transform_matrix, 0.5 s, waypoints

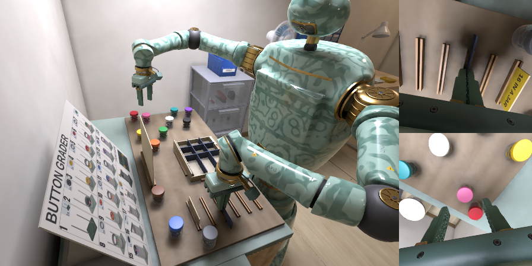R 515 -401 131, 0 0 -100, 76 65 0, 58. L 446 159 38, 0 0 -100, 100 -8 0, 2. Base. Camera 729 470 552, -42 -72 -55, -89 45 9
right matrix: -0.654 0.756 0.002 0.515 0.756 0.654 0.002 -0.401 0.000 0.003 -1.000 0.131; gripper: 0.058
left matrix: 0.080 0.997 0.000 0.446 0.997 -0.080 0.000 0.159 0.000 0.000 -1.000 0.038; gripper: 0.002
base: 0.000 0.000 0.000

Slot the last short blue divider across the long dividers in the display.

left matrix: -0.083 0.997 -0.002 0.444 0.997 0.083 0.000 0.152 0.000 -0.002 -1.000 0.066; gripper: 0.004
